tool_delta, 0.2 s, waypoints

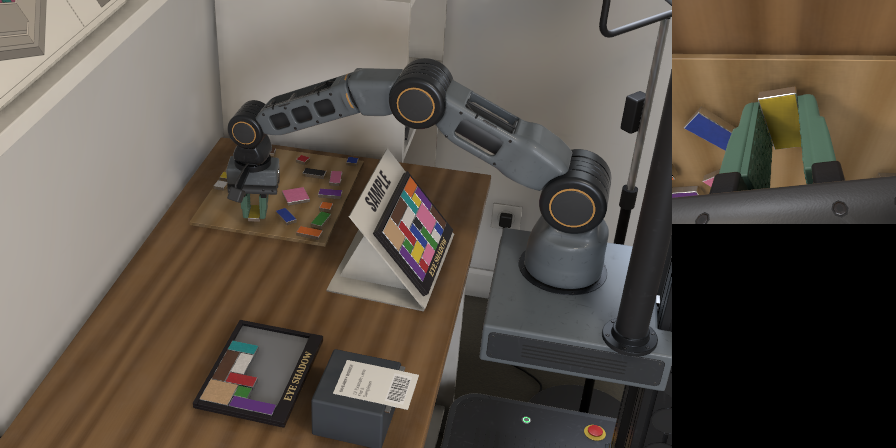R -154 1071 1601, 0 100 0, -100 0 6, 22. Base. Camera 1111, 0 57 82, 100 -1 0

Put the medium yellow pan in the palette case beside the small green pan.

R544494488500500502478 B500500500
